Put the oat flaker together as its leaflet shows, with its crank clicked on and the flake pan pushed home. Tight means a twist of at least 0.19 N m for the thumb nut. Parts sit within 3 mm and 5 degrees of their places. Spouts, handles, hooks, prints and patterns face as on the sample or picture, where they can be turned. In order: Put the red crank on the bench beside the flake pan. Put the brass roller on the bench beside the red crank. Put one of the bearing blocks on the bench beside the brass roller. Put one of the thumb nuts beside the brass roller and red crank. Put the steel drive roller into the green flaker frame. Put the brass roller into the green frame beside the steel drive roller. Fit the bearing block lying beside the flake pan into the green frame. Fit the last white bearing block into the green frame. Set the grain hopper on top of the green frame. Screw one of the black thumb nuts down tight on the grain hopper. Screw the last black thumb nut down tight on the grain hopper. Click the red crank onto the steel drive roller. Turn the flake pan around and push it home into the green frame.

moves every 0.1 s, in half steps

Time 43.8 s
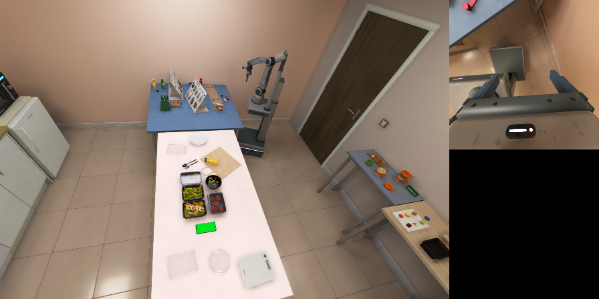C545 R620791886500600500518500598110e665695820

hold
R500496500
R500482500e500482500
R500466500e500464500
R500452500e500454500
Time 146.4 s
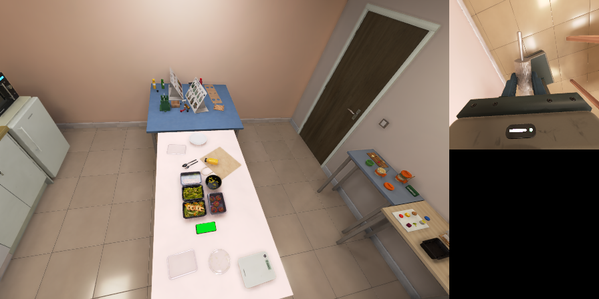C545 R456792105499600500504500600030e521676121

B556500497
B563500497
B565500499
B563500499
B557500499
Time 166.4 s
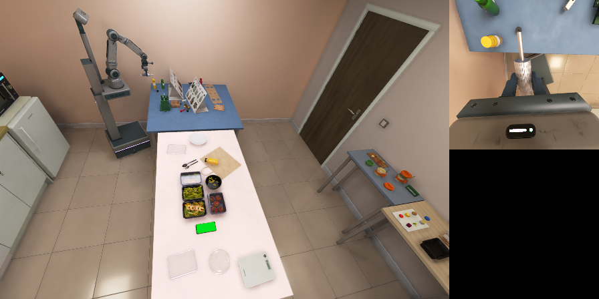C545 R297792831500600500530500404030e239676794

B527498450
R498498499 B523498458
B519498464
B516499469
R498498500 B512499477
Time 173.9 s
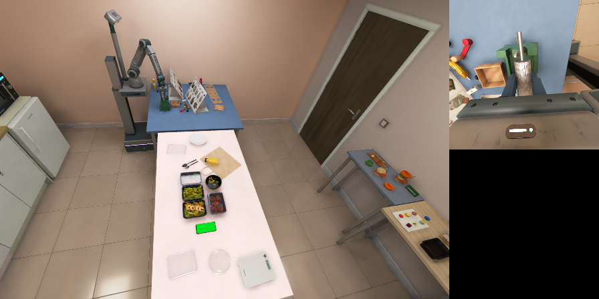C545 R361812752500600500402500479030e319685788

R494508500
R496508500
R496508500
R498510500
R498510500
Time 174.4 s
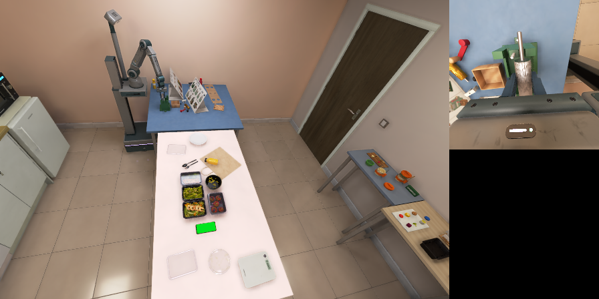C545 R360815752500600500402500480030e321686787

R500510500
R500508500
R500508500
R498510500
R498510500
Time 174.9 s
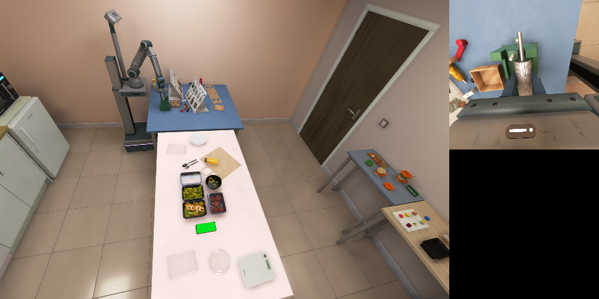C545 R360818752500600500402500480030e323687787

R500510500
R500510500
R500510500
R500510500
R500508500
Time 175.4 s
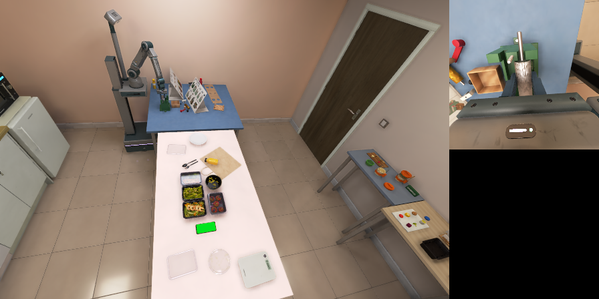C545 R360821752500600500402500480030e325689785

R500508500
R500510500
R500510500
R500510500
R500510500
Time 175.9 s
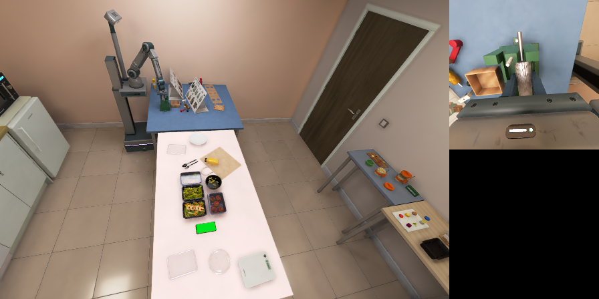C545 R360824752500600500402500480030e327690784

R500510500
R500508500
R498508500
R498510502
R500510502
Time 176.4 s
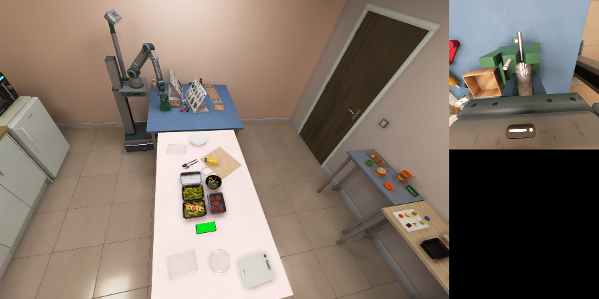C545 R360827752500600500402500480030e329692783

R500506500
R500498500
hold
hold
hold
hold
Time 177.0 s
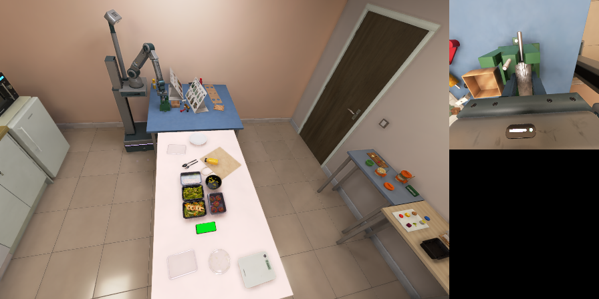C545 R360827752500600500402500480030e329692783

hold
R500500500500500500510
R500500500500500500508
hold
hold
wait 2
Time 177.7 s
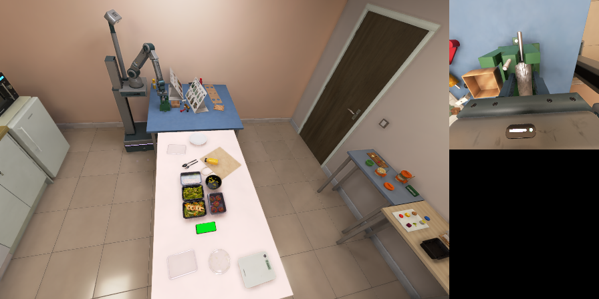C545 R360827752500600500402500480038e329692783

R500482500
R500460500
R500436500
R502424502
R514420504500498500500
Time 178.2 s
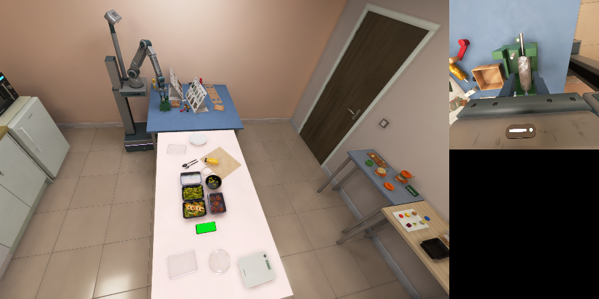C545 R361813752501600500402501480038e321686787

R532430507500496500503
R564468512500490500500
R591510519500484502500
R605536523500482502500
R609540524500482500500
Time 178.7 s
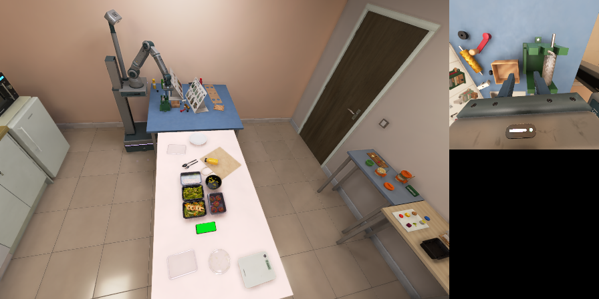C545 R380811756500600500405500469041e326689791

R607540525500482500500
R607540523500482500503
R607542523500480498500
R607540525500480498500
R607540525500482498500
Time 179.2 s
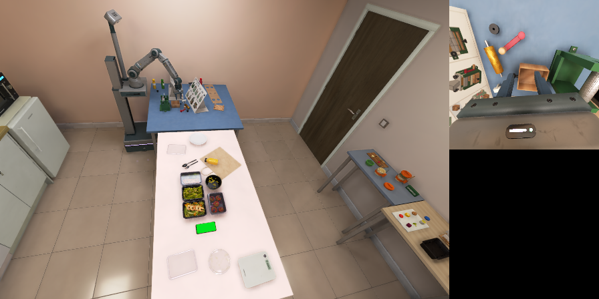C545 R408821763499600500412500453044e344705792

R607540525500482500500
R605544523498482500500
R599548521498482498503
R577560518500486498500
R552566510500492498500
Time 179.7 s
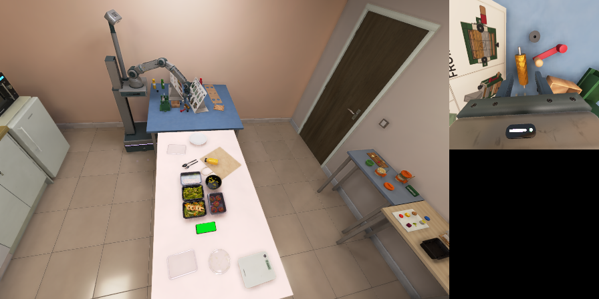C545 R430833768499600499419499442047e359728792

R526558505
R510542502
R502522500
hold
R500502500
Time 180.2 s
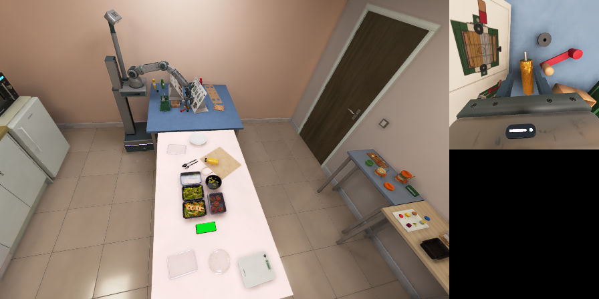C545 R433842769500600499419500441047e362736791

hold
hold
hold
R490508504502498500500
R482518507
R482528507
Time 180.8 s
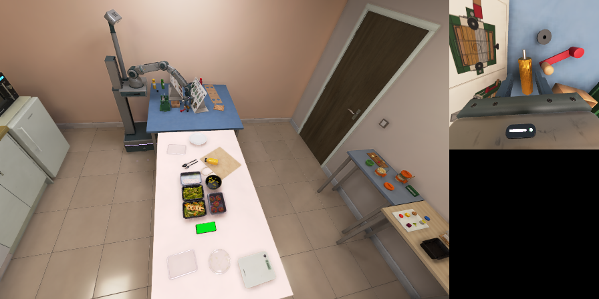C545 R432843769500600500420500440047e362736791

R488532504
R494534502
R498530500
R500518500
hold
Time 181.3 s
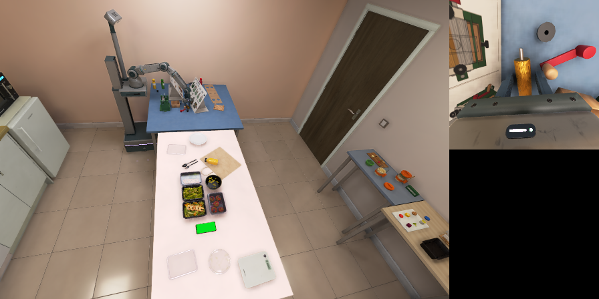C545 R430851770500600500420500440047e363739791

hold
R500500500500500500460
R500500500500500500460
R500500500500500500460
R500498500500500500490
R500498500500500500490
R500498500500500500490
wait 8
R500480500
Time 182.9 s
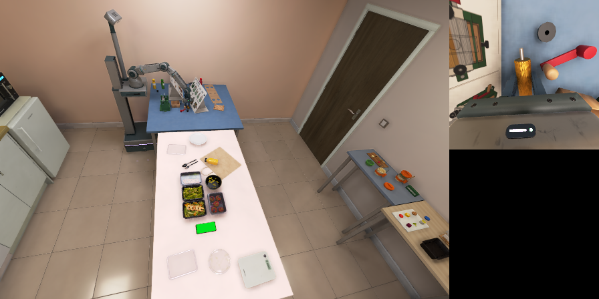C545 R430851770500600500420500440030e363739791

R498462500500500502500
R488442498500502504500
R472432493498504510500
R450430486495510518500
R427436482493514526500
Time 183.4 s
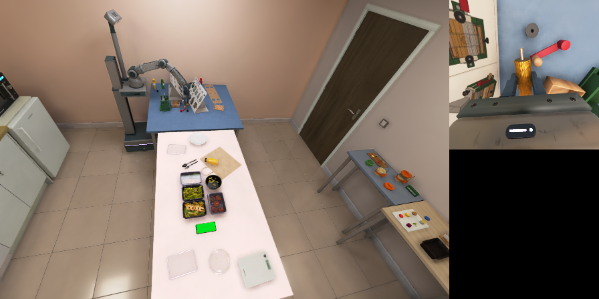C545 R425838768493600499418494443030e360730793

R411444481491516530500
R407446477491518530500
R405446475489518532500
R405446477487518532500
R405448477487518532500
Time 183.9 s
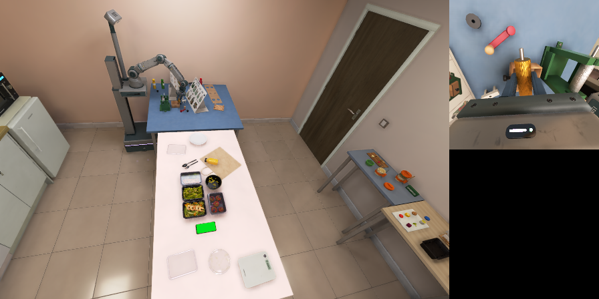C545 R402824763467594493416467457030e354720797

R407446477487518532500
R407446475485516533500
R407446477483516533500
R407446479483514533500
R409448479483514531500
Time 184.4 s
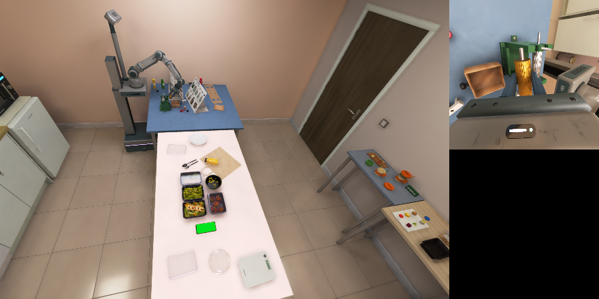C545 R380813757444582488422443473030e350714801

R423468480485512527500
R444490486489508520500
R468512491492504512500
R486522496496502506500
R496516498
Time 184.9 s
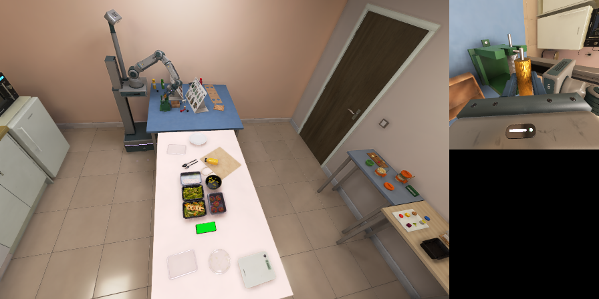C545 R366810754430569485432428485030e351715803

R500508500
hold
hold
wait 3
R502500500
R504504500
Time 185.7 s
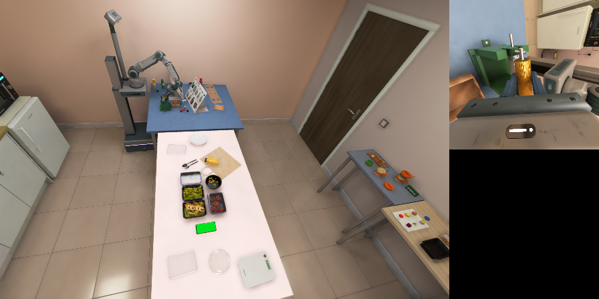C545 R366811754429569485432428486030e351716803

R504508500500500498500
R504510500
R504510500e506510506
R504510500
R502510500
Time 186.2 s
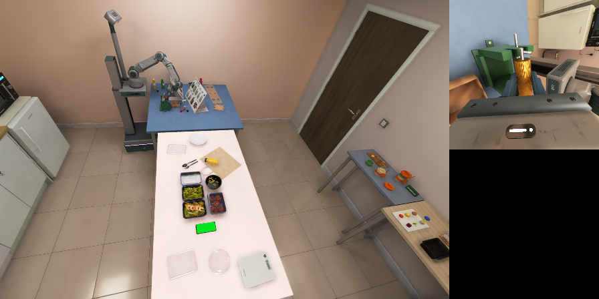C545 R367814754430570485432429486030e353718804

R500508500
R500510500
R500510500
R500510500
R500510500
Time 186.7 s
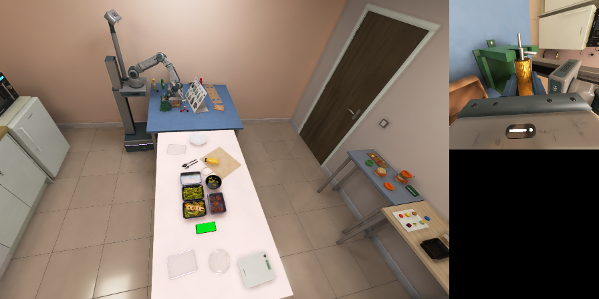C545 R367817754430570485431429486030e354719804

R500510500
R500510500
R500510500
R500510500
R500510500
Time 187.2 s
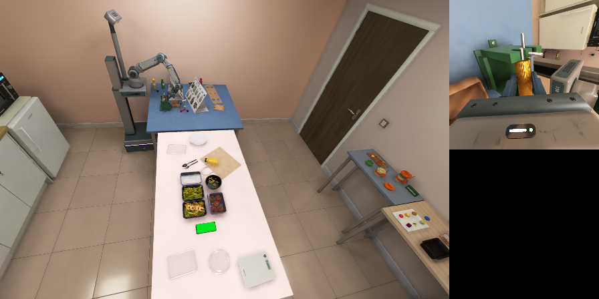C545 R367820753430570485432429486030e355721803

R500510500
R500510500
R500510502
R500510502
R500508500
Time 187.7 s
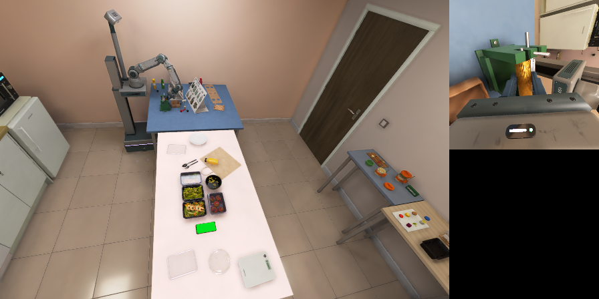C545 R367823754430570485432429486030e356723803

R500508500
R500510500
R500510500
R502510498
R500510498
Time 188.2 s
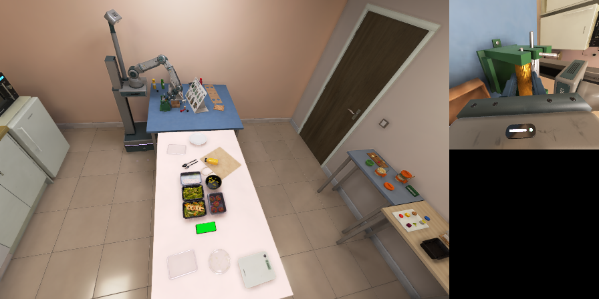C545 R367826753430570485432429486030e357725803

R500510500
hold
R500498500
hold
hold
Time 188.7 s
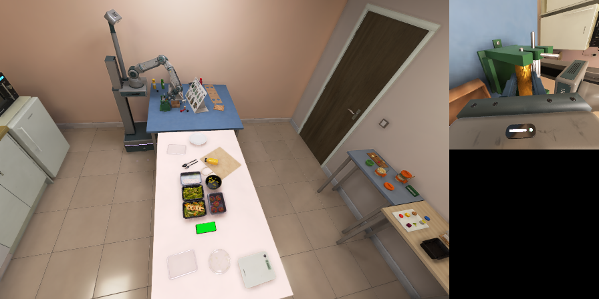C545 R367826753430570485432429486030e357726803

hold
hold
hold
R500500502500500500510
R500500502500500500508
hold
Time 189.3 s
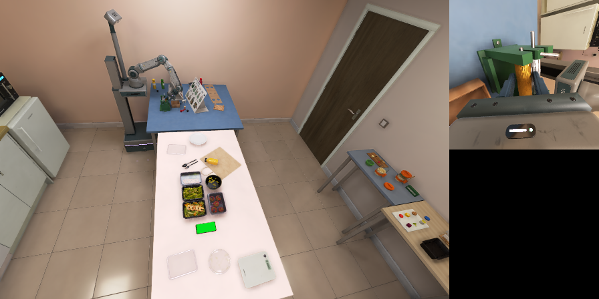C545 R367826754430570485431429486038e357726803

hold
hold
hold
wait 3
R500502500
hold
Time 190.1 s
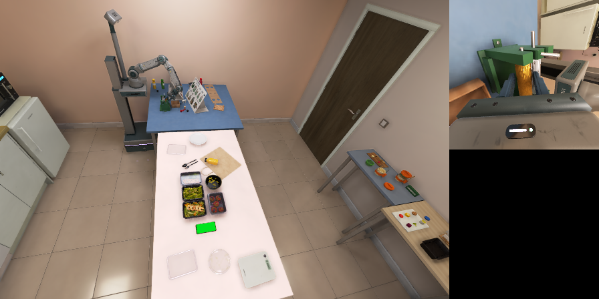C545 R367826754430570485432429486038e357726803

hold
hold
R512486502
R524470505
R532448507
R532432507
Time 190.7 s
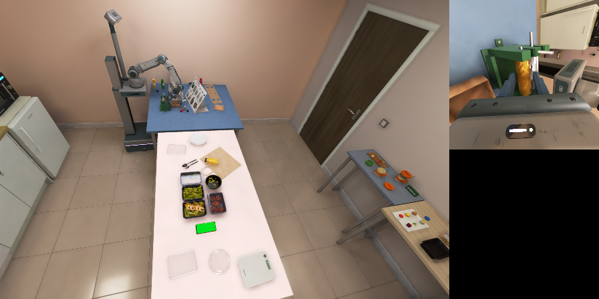C545 R371821755430570485431429486038e356724803

R526414507500498498500
R520412513504498494507
R529448529510494486500
R545494545515488477507
R560528556517484471500
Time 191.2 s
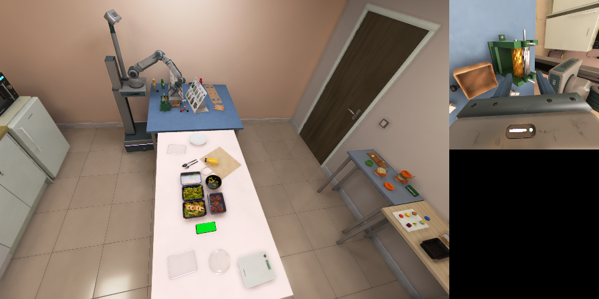C545 R379806760438577487426437478051e350714804

R562538560517484469506
R562540562517484469500
R564540562517482467506
R566542560517482467500
R564540560515482467506
